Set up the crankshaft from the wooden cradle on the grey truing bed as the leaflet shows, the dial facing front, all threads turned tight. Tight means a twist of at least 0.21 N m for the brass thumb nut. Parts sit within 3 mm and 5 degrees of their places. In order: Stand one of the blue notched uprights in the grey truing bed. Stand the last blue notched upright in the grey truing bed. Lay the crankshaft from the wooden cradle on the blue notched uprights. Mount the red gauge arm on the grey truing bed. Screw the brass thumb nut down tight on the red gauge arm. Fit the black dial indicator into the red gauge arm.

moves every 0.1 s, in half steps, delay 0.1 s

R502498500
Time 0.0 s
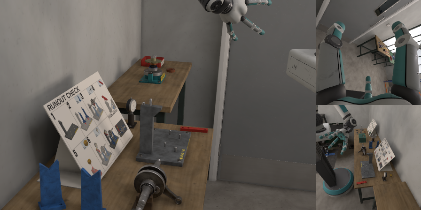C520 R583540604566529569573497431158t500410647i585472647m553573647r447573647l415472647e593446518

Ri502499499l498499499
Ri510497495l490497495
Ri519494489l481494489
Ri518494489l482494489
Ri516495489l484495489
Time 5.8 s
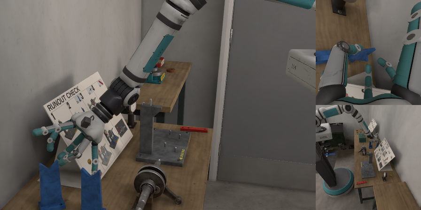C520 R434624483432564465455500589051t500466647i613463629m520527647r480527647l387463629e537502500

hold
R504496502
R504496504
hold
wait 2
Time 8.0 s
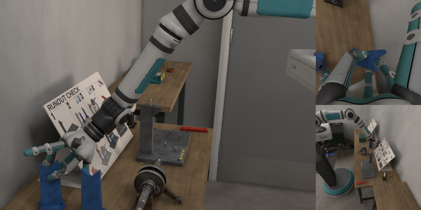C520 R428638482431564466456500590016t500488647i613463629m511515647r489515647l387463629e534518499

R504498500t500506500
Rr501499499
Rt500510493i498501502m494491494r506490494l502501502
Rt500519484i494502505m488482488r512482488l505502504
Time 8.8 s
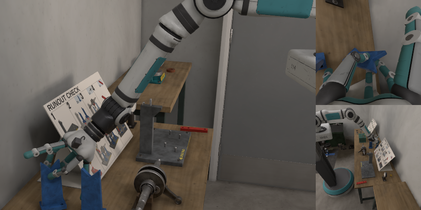C520 R428636482431564466456500590008t500494645i605466635m506514645r493513645l394466635e534516499

R502450500i494502504r510480486l506502504
R504450502i494502504l506502504
R504468502i494502504l507502504
R502484502i493502504m491479485l507502504
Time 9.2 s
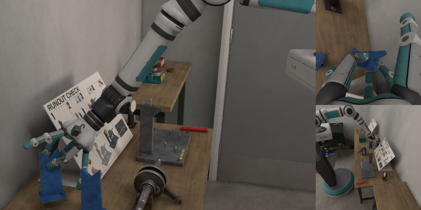C520 R428628482431564466456500590008t500494645i599468640m507513645r493513645l401468639e535509499

Rr509479486l507502504
hold
Ri496502502m492478485l505502503
hold
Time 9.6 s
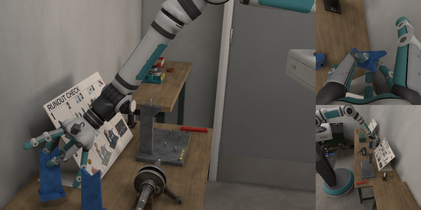C520 R428628482431564466456500590008t500493645i593469643m506513645r493513645l408470644e536509499

R514488506
R534476512
R556462522t500526479i498500501m493478485r508479486
R578454532500502500500
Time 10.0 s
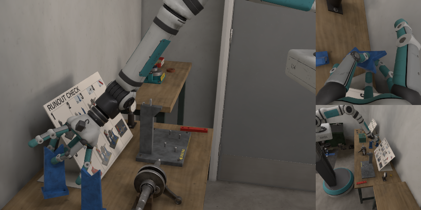C520 R432625483431564466456500590008t500493646i590471645m507513645r493513645l411471645e536505500

R590452538500504500500
R594454540500504500500
R596458544500506500500
R596460548500506500500m494477485r507478486
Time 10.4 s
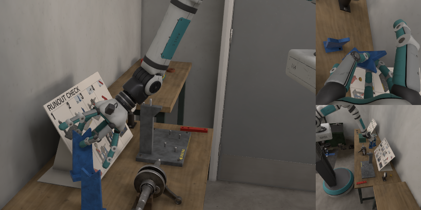C520 R452616492430564469459500591008t500493646i589471645m507513645r493512645l411471645e543488504

R596464550500508500500
R594466552500510498500
R594470556500510498500
R594474560500510500500
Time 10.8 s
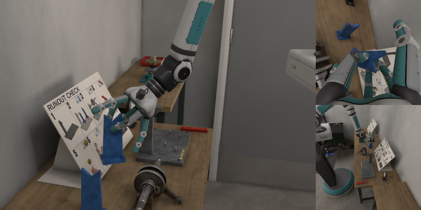C520 R472609503428565474465500594008t500493646i589471645m507513645r493512645l411471645e552475510

R592478562500510500500m495477486r506479487
R590480564500510500500
R588484568500512500500
R586488572500512500500
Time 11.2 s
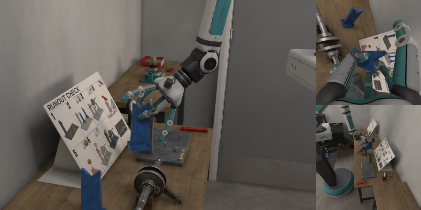C520 R491605517426564480473499596008t500493646i589471645m507512645r493512645l411471645e561467519

R582492576500512500500
R580496578500512498500m496477486r505479487
R574500580500514500500
R570504584500514500500
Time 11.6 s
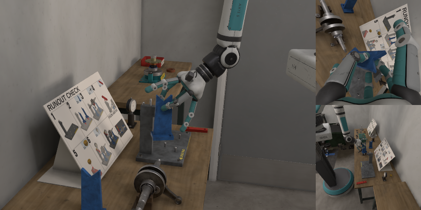C520 R509605535425565487482500598008t500493646i589471645m507512645r492512645l411471645e571464530

R564508588500516500500
R556512592500518500500
R548516594500518500500m497477486r504479487
R540520596500518500500
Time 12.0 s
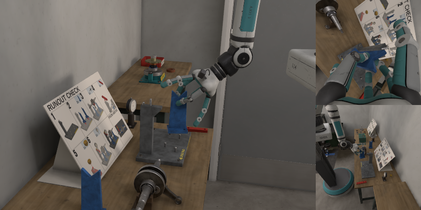C520 R522608555424564496495500600008t500493646i589471645m507512645r492512645l411471645e579467543

R532524598502520500500
R522528600502520500500
R512530600502520500500
R500534598502518500500t500527478m498476486
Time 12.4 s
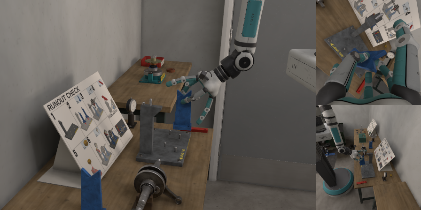C520 R527616581424564508511500599008t500493646i589471645m507512645r492512645l411471645e586476557

R490534586502514500500
R486532568500510500500r503479488
R486528544500508500500
R492524522
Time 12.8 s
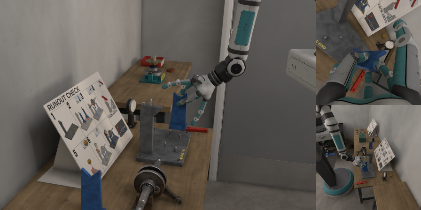C520 R524623596425564514518500598008t500493646i589471645m508512645r492512645l411471645e585484562

R498516506502502500500
Rm499477487r502479488
hold
hold
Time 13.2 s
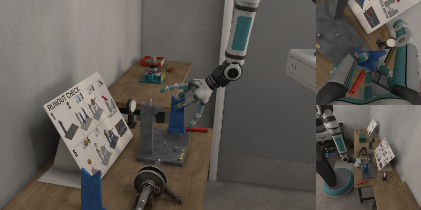C520 R523627598425564515520499598008t500492646i589471645m508512645r492512645l411471645e584489564

hold
hold
hold
R504494496
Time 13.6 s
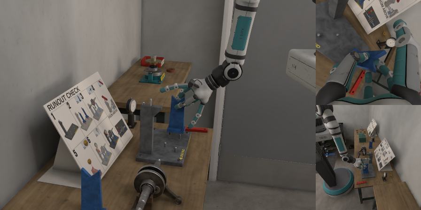C520 R523627598425564516520499598008t500492646i589471645m508512645r492512645l411471645e584489564

R504494494m500476487r501479489
hold
hold
hold
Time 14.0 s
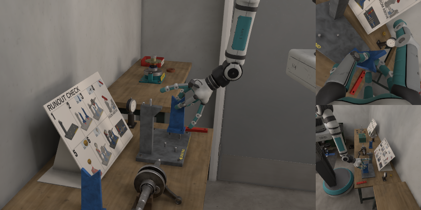C520 R524627598425564516520499598008t500492646i589471645m508512645r492512645l411471645e584489564

R502494500
R500494504
R498496508
R498498506t500528477m501476487r500479489
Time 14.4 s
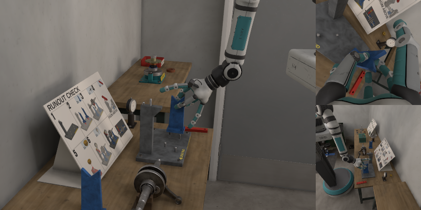C520 R523627599425564515520499598008t500492646i589471645m508512645r492512645l411471645e584489564

R500500502
R502500498
R504502498
R504504498
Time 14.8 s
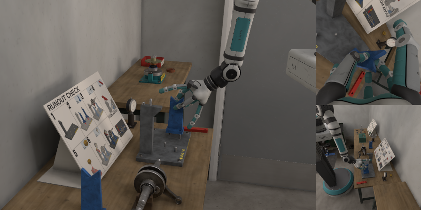C520 R522629599425564515520499598008t500492646i589471645m508512645r492512645l411471645e583490565

R504504498
R504504498
R504504498m502476488r499479489
R502504498
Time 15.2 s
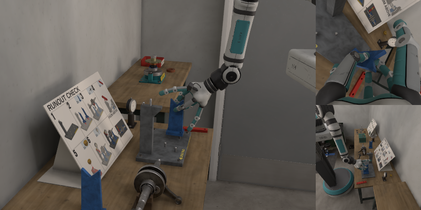C520 R523631599425564515520499598008t500492646i589471645m508512645r492512645l411471645e583492565

R502504498
R504504498
R504506498
R502506498
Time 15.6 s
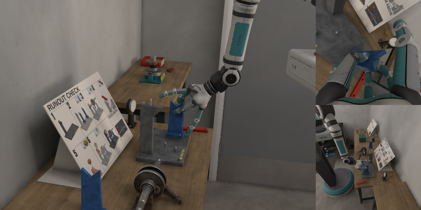C520 R523634599425564515520499598008t500492646i589471645m508512645r492512645l411471645e583495566

R502504498r498479490
R504502498
hold
hold
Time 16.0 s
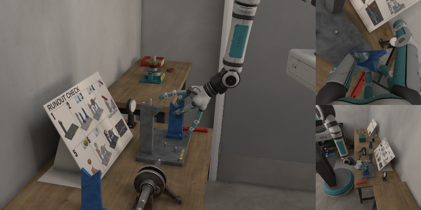C520 R522635600425564516520499598008t500492646i589471645m509512646r492512645l411471645e582496567

Rt500517487i496502501m503492496r497494497l505501501
Rt500490499i494502502m504506500r496506500l503500500
Ri488504504l503500500
Rt500490499i488504504m505506500r495505500l504501500
R502502498t500489498i489504503m505506499r495505499l505502501
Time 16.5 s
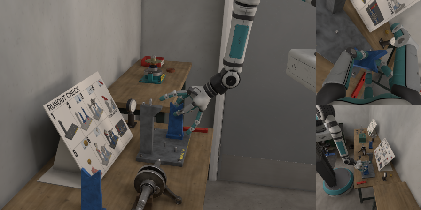C520 R523635599425564516520499598020t500485644i580474648m512516645r489516645l415472646e582496567

Rt500485501i492503501m505506499r495506499l505502501
R500498498t500484503i494502500m506508501r494508501l506502501
Rt500489503i495502500m506508502r494509502
Ri494502500l505502500
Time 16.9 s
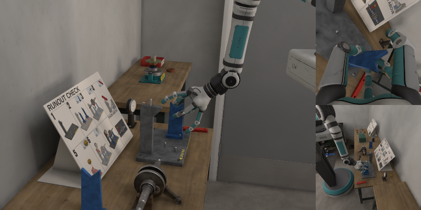C520 R523635600425564516520499598044t500468646i570477650m518524645r483523645l422474647e582497567

Ri494502500m502503501r497503501l505502500
Ri494502499r499501501l505502500
Ri495501499l504501500
R504496498i495501499
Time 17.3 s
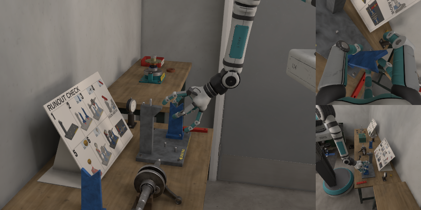C520 R523635599425564516520499598053t500465646i563480650m520528646r480528646l428477647e582497567

R518484494i495502499
R536468490i495502499
R554450484i495502498
R564438476i495501498
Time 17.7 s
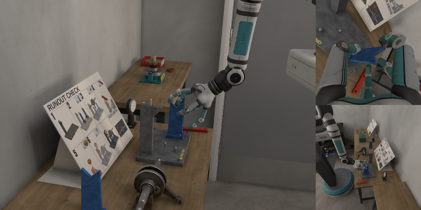C520 R528631598425564516520499598053t500465646i557482648m520528646r480528647l429477647e585493567

R550438456500500504500
R526446436500500506500
R502464432500500504500
R490480440500498504500
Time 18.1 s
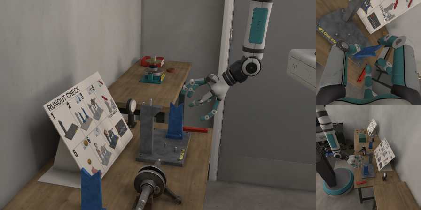C520 R537618588424562516520500598053t500465646i552483647m520528646r480528647l429477647e592480563

R490490454
R494492468
R498494482
hold
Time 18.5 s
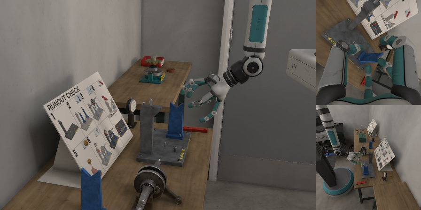C520 R535616579423561516519500598053t500465646i552483647m520528646r480528647l429477647e589477559

hold
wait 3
R500500500
hold
hold
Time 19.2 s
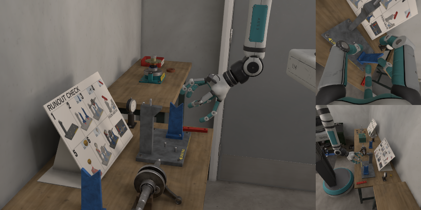C520 R535616579423561515519500598053t500465646i552483647m520528646r480528647l429477647e589477559

hold
B501502500
B503508500
B506517500
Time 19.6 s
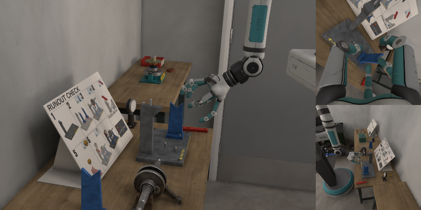C520 R534616578423561515519500598053t500465646i552483647m520528646r480528647l429477647e588477559

B510526500
R500498492502500500500 B513534500
B516542500
B518548500
